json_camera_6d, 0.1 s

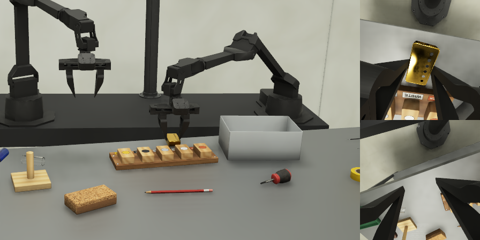R -284 -79 1793, -5 94 33, 98 -2 21, 56. L -22 53 1849, -4 96 27, 98 -1 21, 37. Camera 1508, 5 -95 -31
{"right": {"position": [-0.284, -0.079, 1.793], "rotation": [-0.207, -0.333, 0.920, 0.977, -0.024, 0.212], "gripper": 0.056}, "left": {"position": [-0.022, 0.053, 1.849], "rotation": [-0.202, -0.274, 0.940, 0.978, -0.013, 0.207], "gripper": 0.037}}

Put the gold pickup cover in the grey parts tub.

{"right": {"position": [-0.284, -0.079, 1.793], "rotation": [-0.208, -0.332, 0.920, 0.977, -0.025, 0.212], "gripper": 0.055}, "left": {"position": [-0.020, 0.021, 1.838], "rotation": [-0.205, -0.255, 0.945, 0.976, 0.016, 0.216], "gripper": 0.027}}
